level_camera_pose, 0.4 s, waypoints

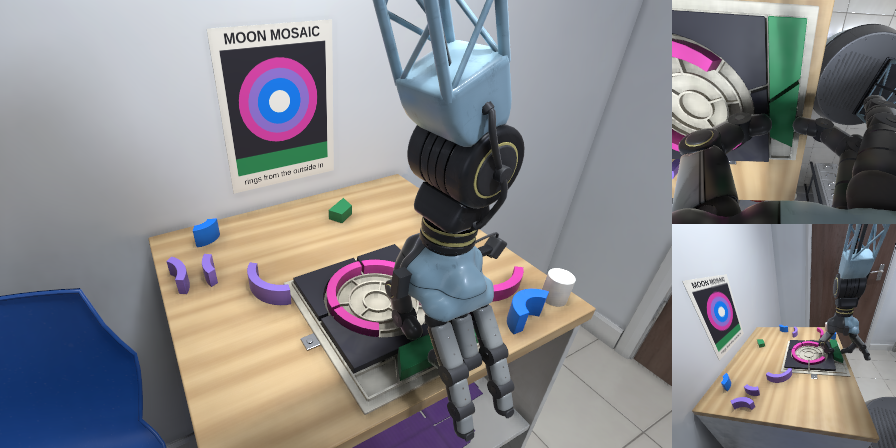R 116 440 366, -3 100 -2, 46 0 -89, 26, tips 0 -27 158, 30 109 169, 0 22 160, -30 108 169. Base. Camera 470, 0 55 84, 100 1 0
R529610342497600498546500411026t500500500i500500500m500500500r500500500 B500500500

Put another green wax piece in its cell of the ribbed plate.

R529609342497600499546500411028t500498500m500501500
